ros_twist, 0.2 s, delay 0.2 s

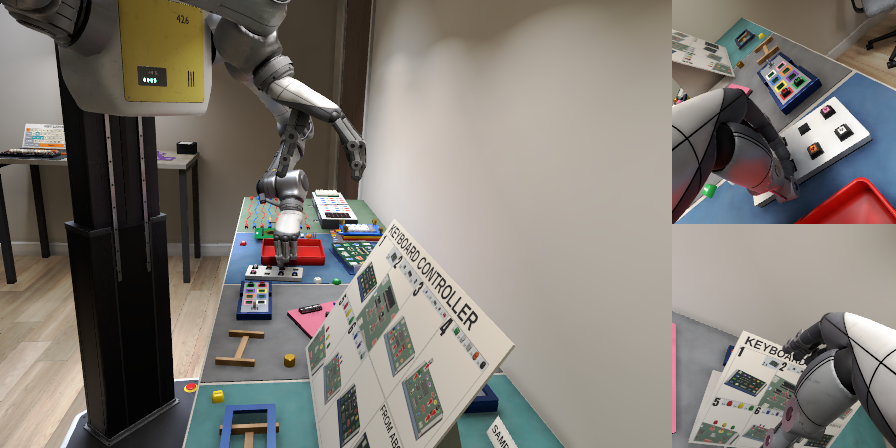R 622 -98 355, 5 3 -100, 91 41 6, 104, tips 9 -10 133, 25 112 135, 7 113 135, -11 113 131. L 319 187 23, 4 -4 -100, -56 83 -6, 0, tips 18 -43 122, 19 -60 124, 7 -47 79, -11 -44 71. Base. Camera 1036 -698 480, -51 81 -28, 84 54 6

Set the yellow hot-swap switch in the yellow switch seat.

right_twist: {linear: {x: 0.000, y: 0.000, z: 0.000}, angular: {x: 0.00, y: 0.00, z: 0.00}}
right_gripper: {position: 0.104}
right_thumb: {thumb_x: 0.000, thumb_y: 0.000, thumb_z: 0.000}
right_index: {index_x: 0.000, index_y: 0.000, index_z: 0.000}
right_middle: {middle_x: 0.000, middle_y: 0.000, middle_z: 0.000}
right_ring: {ring_x: 0.000, ring_y: 0.000, ring_z: 0.000}
left_twist: {linear: {x: -0.001, y: 0.001, z: 0.004}, angular: {x: 0.00, y: 0.00, z: 0.00}}
left_gripper: {position: 0.000}
left_thumb: {thumb_x: 0.001, thumb_y: -0.011, thumb_z: -0.005}
left_index: {index_x: 0.002, index_y: 0.010, index_z: -0.005}
left_middle: {middle_x: 0.000, middle_y: 0.002, middle_z: -0.019}
left_ring: {ring_x: 0.000, ring_y: 0.001, ring_z: -0.011}
cmd_vel: {linear: {x: 0.000, y: 0.000}, angular: {z: 0.00}}
